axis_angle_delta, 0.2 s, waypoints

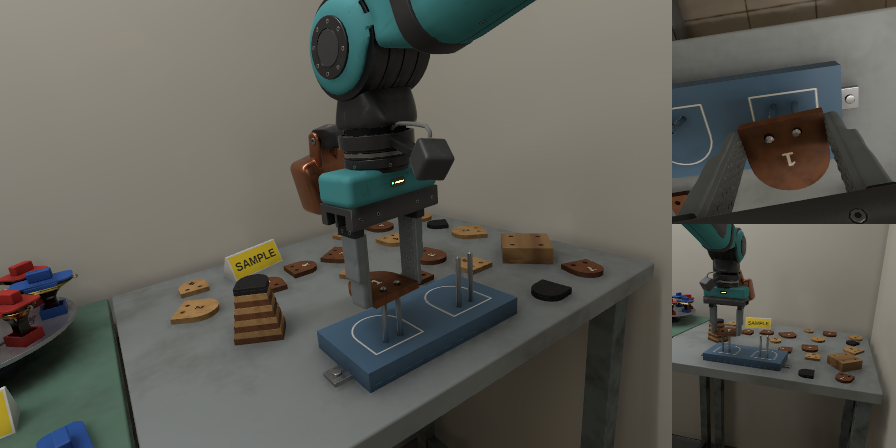R 469 256 85, 0 0 -100, -51 86 0, 59. Camera 93 328 263, 96 -7 -28, -10 -99 -11

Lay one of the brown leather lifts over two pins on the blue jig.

position: 0.1 0.1 -2.4; rotation: -0.02 0.00 -1.00 4.3; gripper: 4.8
